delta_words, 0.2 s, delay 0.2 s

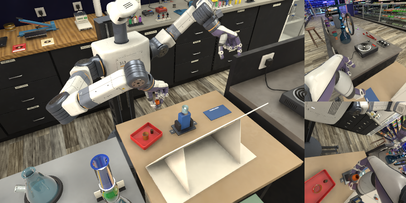R -2 555 654, 16 98 -9, 46 1 89, 23, tips 16 28 124, 23 66 125, 6 66 125, -10 43 56, -22 42 51. L 340 454 862, 13 87 -48, -97 0 -26, 48, tips 16 -4 124, 15 -89 125, 6 -43 74, -10 -40 66, -21 -39 60. Base. Camera 743, -3 64 77, 100 4 0

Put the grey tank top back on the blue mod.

R right 93 up 6 away 26 tipaway 2 ccw 12 tipleft 7 close 15t501514497i499494499m500491497r500500500l500500500 L up 1 tipaway 0 open 1t500500500i500500500m500500500r500500499l499500499 B500500500
